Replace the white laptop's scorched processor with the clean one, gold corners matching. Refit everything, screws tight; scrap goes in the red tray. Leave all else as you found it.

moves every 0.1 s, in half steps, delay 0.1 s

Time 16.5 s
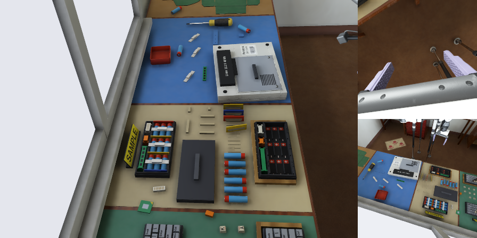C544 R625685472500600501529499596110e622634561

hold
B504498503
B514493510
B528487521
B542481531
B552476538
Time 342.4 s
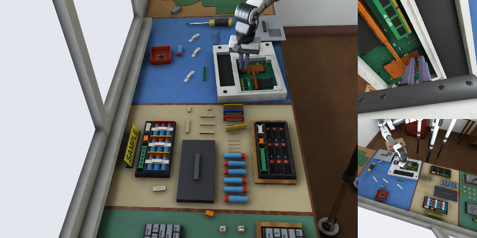C544 R549721550500600500409500542008e615661610

hold
hold
R500500500500500500500
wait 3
R500500500500500500510
R500500500500500500505
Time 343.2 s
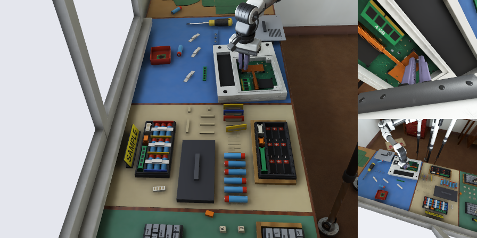C544 R549721550500600500413500549008e615662610

hold
hold
hold
hold
R500500500500496500500
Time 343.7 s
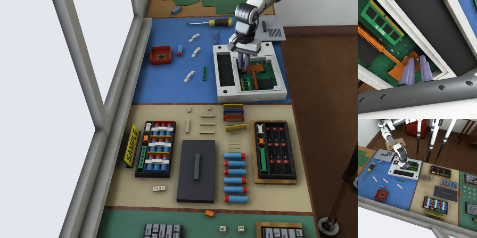C544 R549721550500600500413500549013e615662610

R502498501500464500500
R502496501500424500500
R502496501500396500500
R500500500501388498500
R500502500501386498500
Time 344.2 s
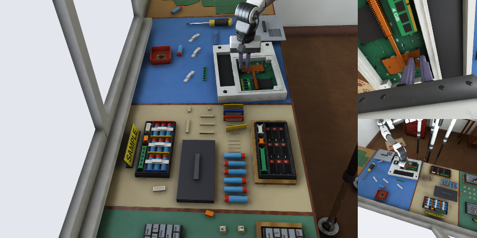C544 R549721550500600500401500489013e615657611

R500504500500390500500e497486500
R500502500500422500500
R500502500500464500500
R500500500500492500500
hold
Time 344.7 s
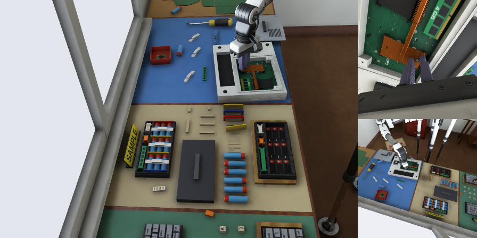C544 R549721550500600500421500439013e614655611

hold
R500500500500500500487
hold
hold
hold
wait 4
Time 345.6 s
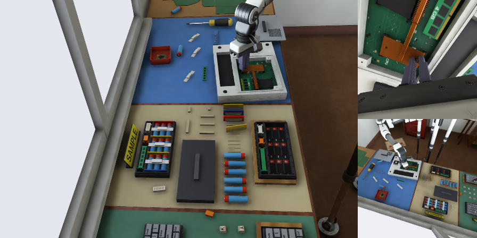C544 R549721550500600500421500439008e614655611

R502500501500516500500
R502500501500556500500
R502500501500594500500
R502500501500612500500
R502500501500616500500
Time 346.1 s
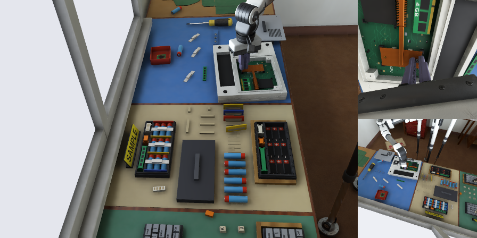C544 R549721550500600500401500486008e615657611

R502500501500616500500
R502500501500600500500
R502500501498560499500
hold
hold
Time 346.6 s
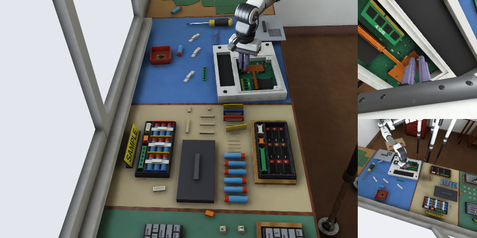C544 R549721550500600500413500549008e615661610

R500500500500500500500
hold
hold
hold
R500500500500500500510
R500500500500500500505
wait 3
R500498500501468498500
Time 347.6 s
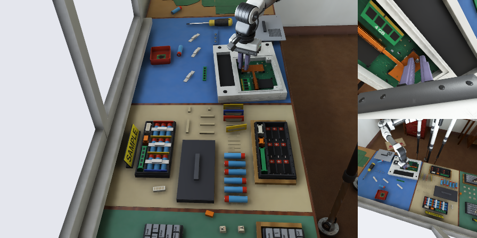C544 R549721550500600500413500549013e615661610

R502496501501420498500
R502496501501384498500
R500500500500372500500
R500500500500368500500
R500500500500368500500e499484502
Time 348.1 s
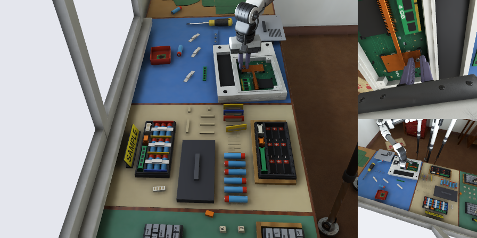C544 R549721550500600500403500474013e614655611

R500500500500368500500
R500500500500368500500
R499500502500368500500
R500498500500370500500
R500500500500370500500e497484500
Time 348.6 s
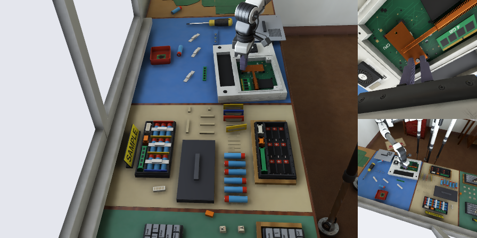C544 R549721550500600500483500402013e613650611

R500500500500368500500
R500500500500368500500
R498498499500368500500e498490499
R498500499500368500500
R500502500501368498500
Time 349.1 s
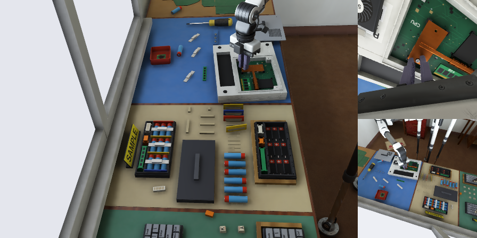C544 R549720550500600500581500442013e613646611

R502502501501370498500
R500498500500370500500e497490500
R500498500500368500500
R500500500500368500500
R498496499500368500500
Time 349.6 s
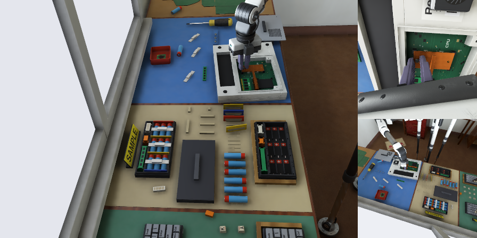C544 R549721550500600500588500548013e612643611

R501500498500370500500
R500500500501368498500
R500502500501368498500
R500502500501368498500e497500500
R500504500500370500500
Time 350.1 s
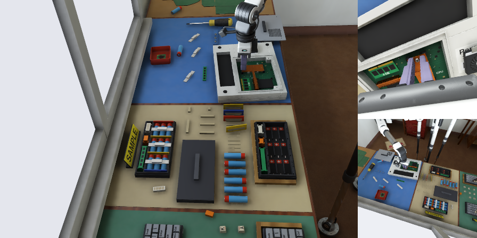C544 R549721550500600500494500600013e611641610

R500504500500400500500
R500504500500448500500
hold
hold
R500500500500502500487
